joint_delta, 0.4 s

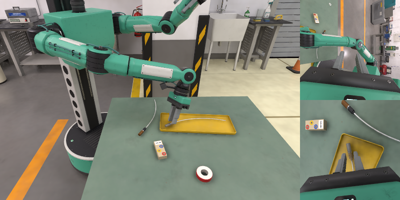R joints 87 -5 -104 39 -101 96 161, 756 -56 829, 2 -44 -90, -89 40 -21, 22. L joints 94 9 -27 47 -78 115 -171, 679 68 1282, -28 -76 -59, -62 -32 71, 34. Torso joints 558. Camera 1102 -624 1366, -54 64 -55, 77 64 -1

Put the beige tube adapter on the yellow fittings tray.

R512496505502505513500500 L500500500501500500500500
